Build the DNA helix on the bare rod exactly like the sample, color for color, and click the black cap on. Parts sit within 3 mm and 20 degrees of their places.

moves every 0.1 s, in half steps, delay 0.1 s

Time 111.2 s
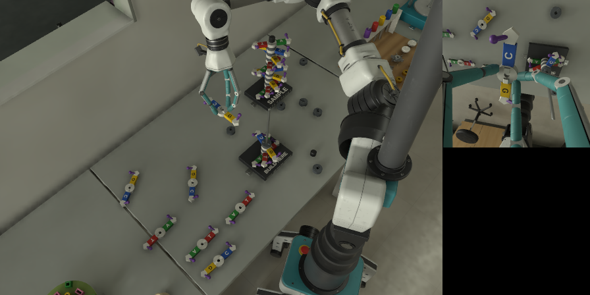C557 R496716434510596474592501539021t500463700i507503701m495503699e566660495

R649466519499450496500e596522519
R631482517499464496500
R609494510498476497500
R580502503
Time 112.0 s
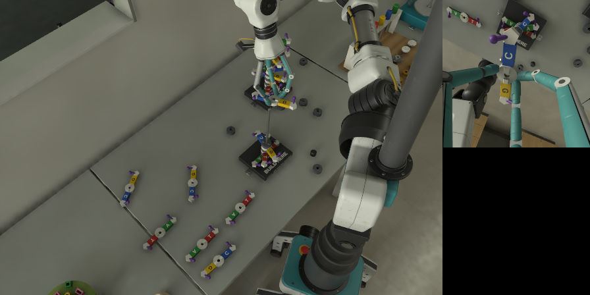C557 R531711438519596478574501567021t500463700i507503701m495503699e589666499

hold
hold
R501498497
hold
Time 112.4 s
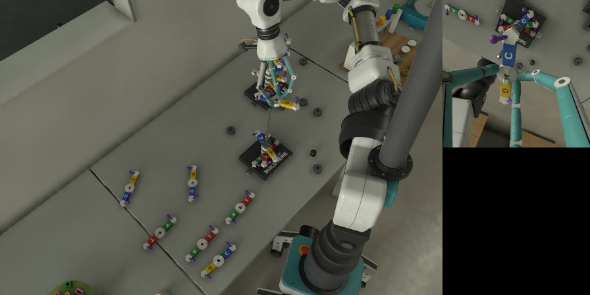C557 R533711438520595478574500567021t500463700i507503701m495503699e590667499

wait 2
R492500488502502503500
R482500481503502508500
R477502477504504509500
R475504478502504511500
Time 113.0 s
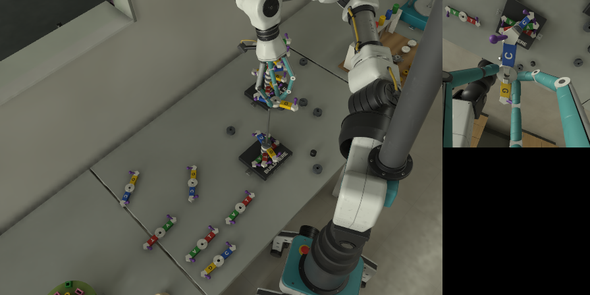C557 R531712437519596478574501567021t500463700i507503701m495503699e589666499

R484506484
R490508490
R495510493
R499512496
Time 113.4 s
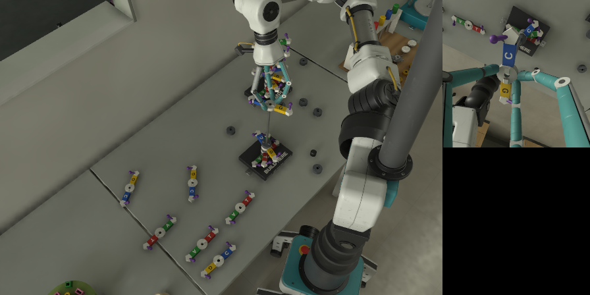C557 R528713435514597479575503566021t500463700i507503701m495503699e588666499

R501514497
R502516496
R502522496
R502528496
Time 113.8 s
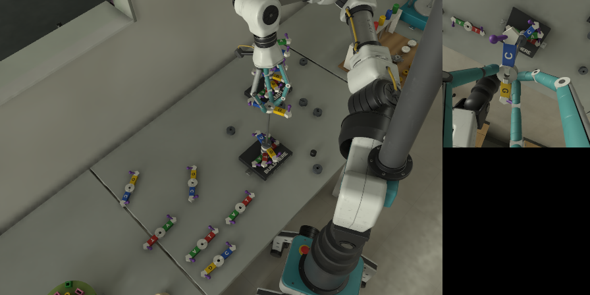C557 R527715435514597479575504566021t500463700i507503701m495503699e588667499

R501542497
R499556498499500498500
R499576498495500496500e518526505
R500592500495500496500
